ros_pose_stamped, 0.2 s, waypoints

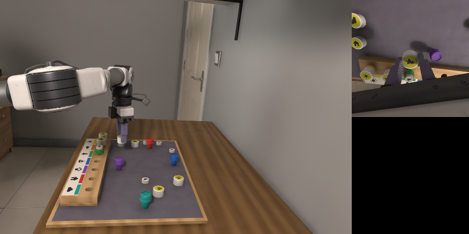R 695 37 105, 2 -1 -100, 10 -100 1, 32. Base. Camera 478 -851 459, 41 87 -28, 91 -41 9
pose: {position: {x: 0.6947, y: 0.0368, z: 0.1055}, orientation: {x: 0.999, y: 0.049, z: 0.009, w: 0.004}}
gripper: {position: 0.0320}
base: {forward: 0.0000, left: 0.0000, turn_left: 0.000}

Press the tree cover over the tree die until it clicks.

pose: {position: {x: 0.6458, y: 0.0448, z: 0.1045}, orientation: {x: 0.999, y: 0.049, z: 0.005, w: 0.001}}
gripper: {position: 0.0222}
base: {forward: -0.0001, left: 0.0000, turn_left: 0.000}
